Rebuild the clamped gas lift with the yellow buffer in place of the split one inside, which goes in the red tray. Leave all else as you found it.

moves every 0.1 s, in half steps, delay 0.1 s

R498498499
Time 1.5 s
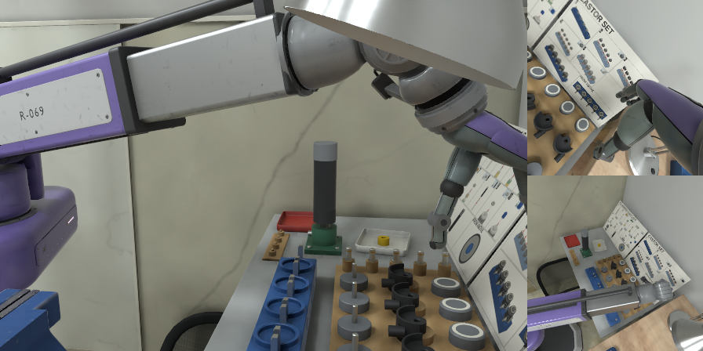C512 R558540374500600500599500511093t515490622i521603619m504605623r487605619l472601598e509495378

hold
Ri501500500r500493502l500498501
Ri502500500m501500500r500464501l501481507
Rm502500500r501442485l504457503
R499498502m502500500r503440464l509440482
Ri501500500r504463462l509453467
Rr503485473
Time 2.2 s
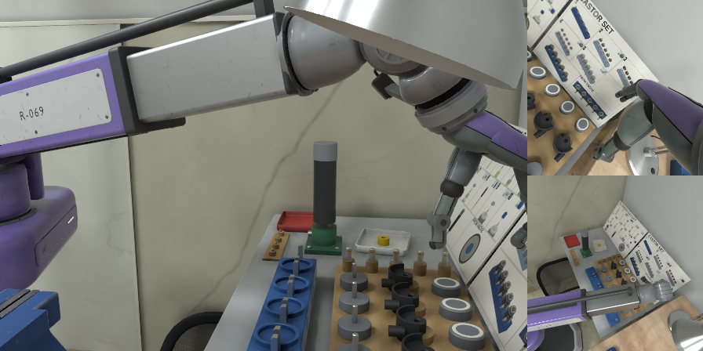C512 R558540374500600500599500511093t515490622i523603619m506605623r489546606l475557602e509495378

Rl502495488
Rr500499495l502498494
R498496503t500504500i500497501m500496500r500499497
R496492510t500507500i500494502m500493500
R493488526500498500500t500510500i500491503m500490500r500500499
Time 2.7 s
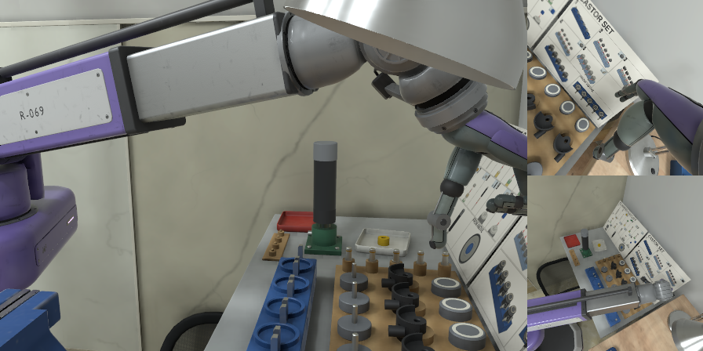C512 R558540374500600500599500511093t515491622i524603619m506604623r491531579l481532572e509495378

R489486550500496500500t500511500i500492502m500489500
R485484576500494500500t500511500i500491502m500489500
R482484595500492500500t500504500i500495501m500495500
R479488608500490500500t500503500i500497501m500495500
R477490611500490500500i500496500
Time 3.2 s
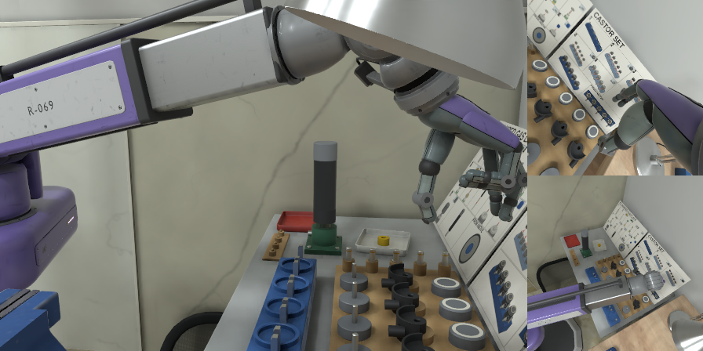C512 R556537389500600500599500514069t515506622i524590623m506589623r491531579l482532571e506492391

R477488611503490499500t500502500
R478488609503490499500t500499500i499500500
R478490609502490501500t500505500i500498501m500497500r500500498l501500499
R478492609500490500500t500501500i500499500m501500500r500500499l501500500
R480490610502490501500t500501500m500499500
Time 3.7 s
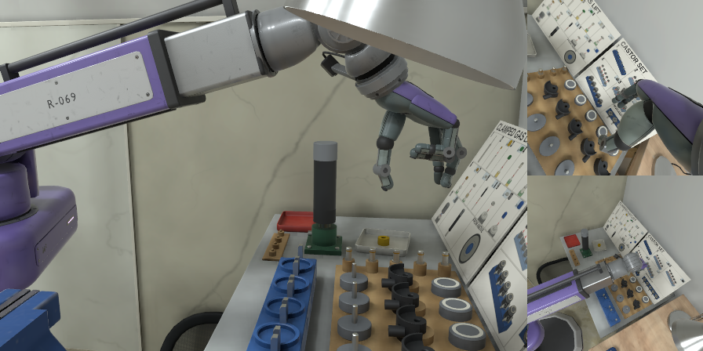C512 R550535418500600500597500523064t515508622i523587623m506586623r491531578l482532570e500491413

R480490610502490501500t500505500i500498500m500498500r500499498l501500499
R480490610502490501500t500509499i500496500m500495499r500499496l501499496
R478492609501490498500t500499500i500501500m500502500r500500501l500501501
R479492608501490498500r500500502l500501502
R478492609502490501500
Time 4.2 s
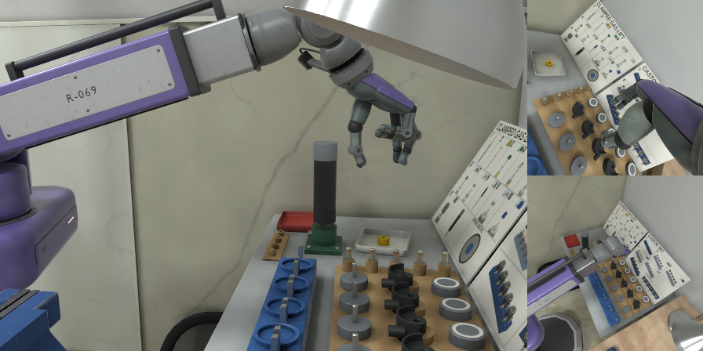C512 R545533447500600499595500532054t515515622i524583623m506582623r492531576l482532568e495489436

R478492609502490501500m500501500
R478490609503490499500
R478490609503490499500
R480492610502490501500
R478494609502490501500
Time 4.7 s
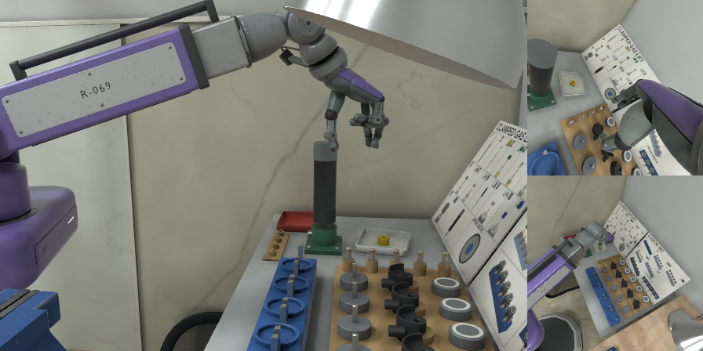C512 R539531476500600500592500540062t515509622i524586623m506586623r492531579l482532570e491488458

R479492608502490501500
R479492608503490499500
R479494608503490499500
R479496605500492500500
R480496599500492500500
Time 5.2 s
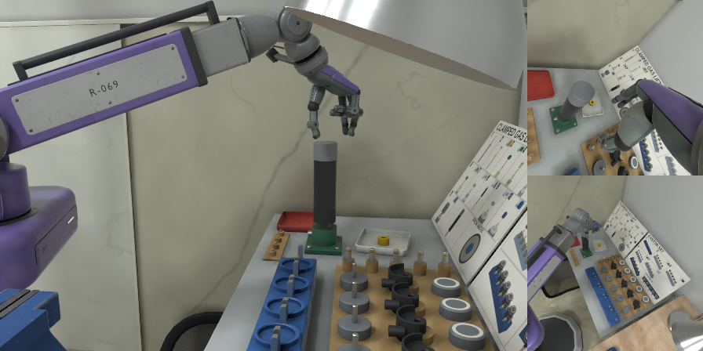C512 R534529505500600500588500548062t515509622i524586623m506586623r492531579l482532570e489487480

R484498582503492499500
R489500559503494499500
R492502535
R496506514
hold
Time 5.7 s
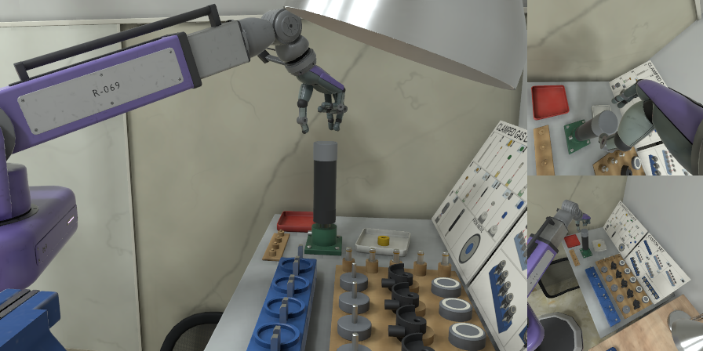C512 R530529525500600499585500552062t515509622i524586623m506586623r492531579l482532570e487486495

hold
hold
hold
hold
R499498494
hold
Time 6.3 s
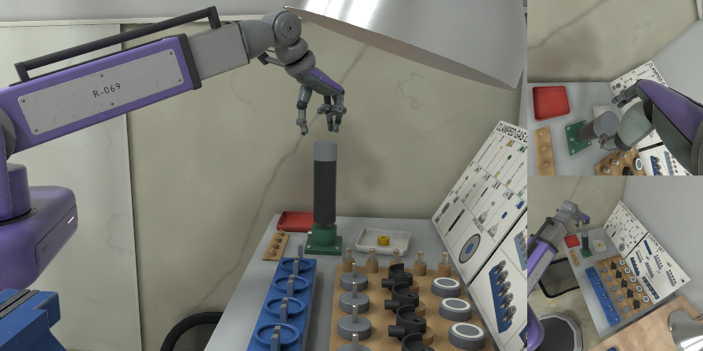C512 R530530525500600500585500552062t515509622i524586623m506586623r492531579l482532570e487487495

hold
hold
R505502492
R512506484
R513516482
R510524488
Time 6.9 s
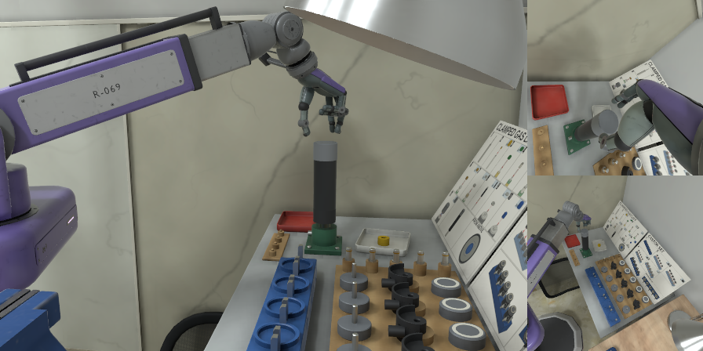C512 R531531524500600500585500552062t515509622i524586623m506586623r492531579l482532570e488488494

R505532492
R500534496
R498528496
R499516497
R499506497
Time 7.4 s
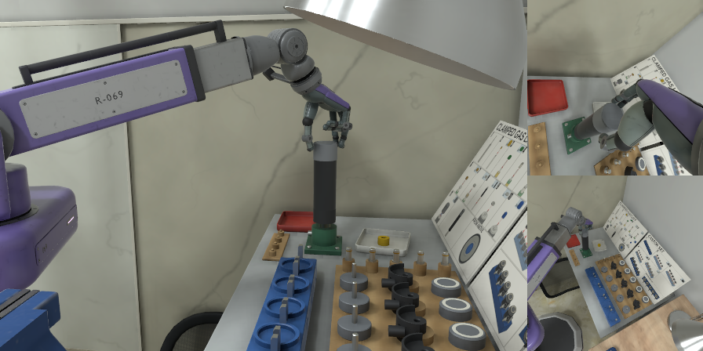C512 R533539522500600500585500552062t515509622i524586623m506586623r492531579l482532570e489494493

hold
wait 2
Rt500504500i500501500m500496500
Rt500506500i500499500m500495500
Rm500495500
Ri500498500m500495500
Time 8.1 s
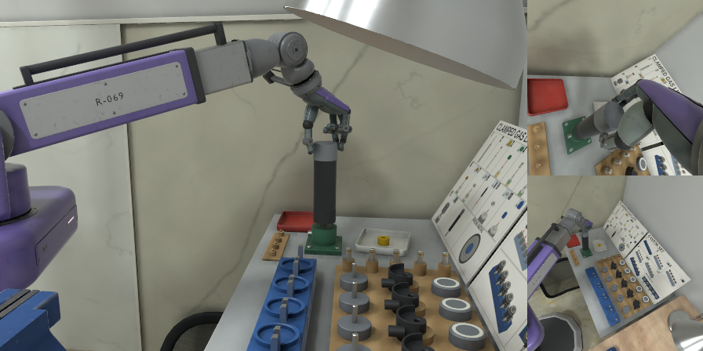C512 R533540522500600500585500552058t515512622i524586623m506583623r492531579l482532570e489495493

Ri500498500m500495500
Ri500498500m500499500
Rt500501500i500498500
Rt500502500m500501500
Rt500502500i500498500
Rt500502500
hold
Rt500502500
Rt500497500
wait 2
Ri500499500
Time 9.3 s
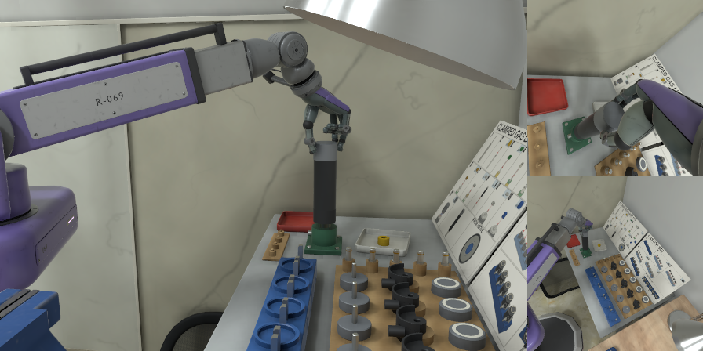C512 R533540522500600500585500552052t515514622i523581623m506581623r492531579l482532570e489495493

Rt500501500i500503500m500499500
Rt500509499i500499500m500495499r500500498l500500499
Rt501516497i500495500m500491498r500499496l501499496
Rt501519496i499492500m500489498r500499496
Rt501517496m500490498r500499496l502499496
Rt501517496i499493500m500490498r500499496l502500496
Rr500499496l501500496
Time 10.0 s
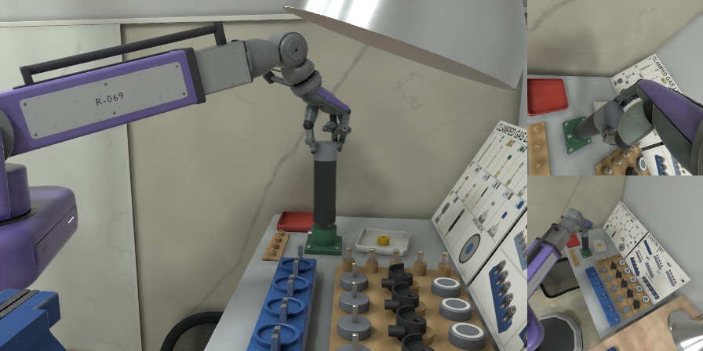C512 R533540522500600500585500552046t515519622i523581623m506579623r492530574l483531565e489495493

Rr500499496l501499496
Rr500499496l500499496
Rr500499496l500500496
Rr500499496
R499496497r500500496l500501498
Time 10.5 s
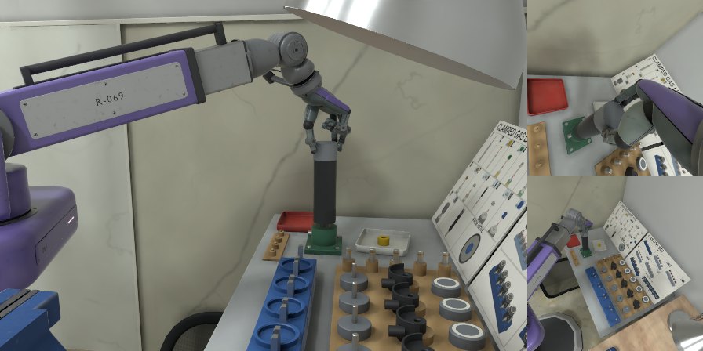C512 R533540522500600500585500552046t515519622i523580623m506579623r492528568l483531558e489495493

R499492497
R499486497
R498478499r500500497
R497464498
R499452497
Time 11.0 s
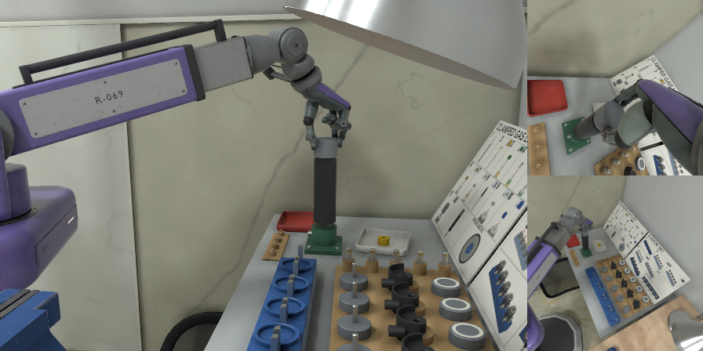C512 R533537522500600500585500552046t515519622i523581623m506579623r492528565l483532557e489494493

R499450494500502500500
R498458489500506500500
R494470475500514500500
R492480460500524500500
R492496450500530500500
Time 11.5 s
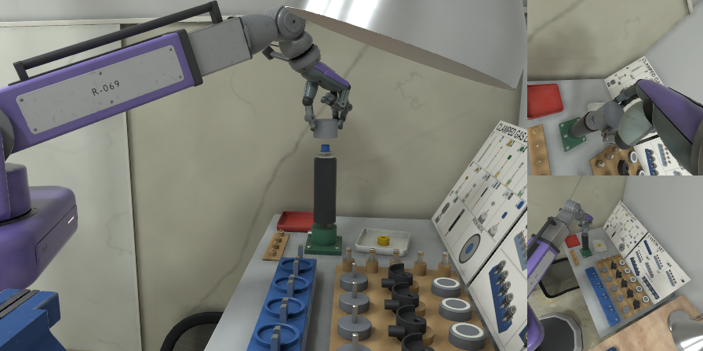C512 R532527519500600500589500546046t515519622i523581623m506579623r492528564l483532556e489485492

R491512447500532500500
R489528450500534500500
R489540453500534500500
R487554456500534500500
R486562463500534500500
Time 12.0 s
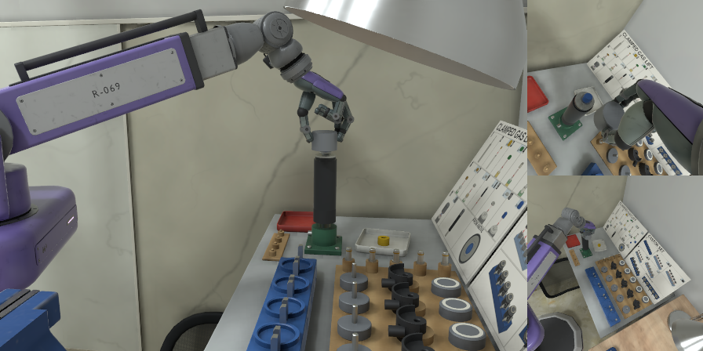C512 R530534506500600501598500518046t515519622i523581623m506579623r492528564l483532556e482489487

R484572469497534501500
R484580473497534501500
R483584478500534500500
R481586481500534500500
R478588486500534500500
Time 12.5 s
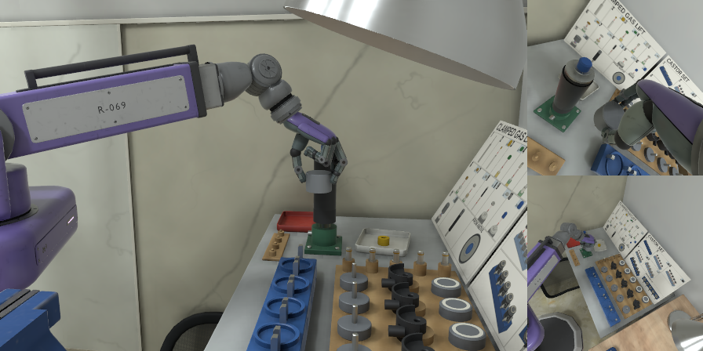C512 R526554499500600501599500486046t515519622i523581623m506579623r492528564l483532556e477506487

R478586491498534499500
R477584492497534501500
R475584494499534502500
R475578498500532500500
R477570499500530500500
